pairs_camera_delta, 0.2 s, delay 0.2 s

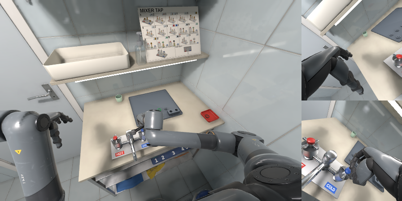R -46 157 629, -1 73 68, -40 -62 67, 0, tips 15 42 106, 24 48 107, 6 45 64, -14 43 57. L -368 130 460, 0 73 68, 26 65 -71, 96, tips 17 13 122, 29 -106 123, 6 -107 125, -18 -107 121. Base. Camera 681, 0 -73 -68

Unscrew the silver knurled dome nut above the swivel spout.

R: position x=+0 y=-8 z=-9 grip=+1 thumb thumb_x=+4 thumb_y=+6 thumb_z=-2 index index_x=+0 index_y=-5 index_z=-3 middle middle_x=+0 middle_y=-1 middle_z=+3 ring ring_x=+0 ring_y=-1 ring_z=+2 | L: position x=+0 y=+1 z=+0 | base forward=+0 left=+0 turn_left=+0.0
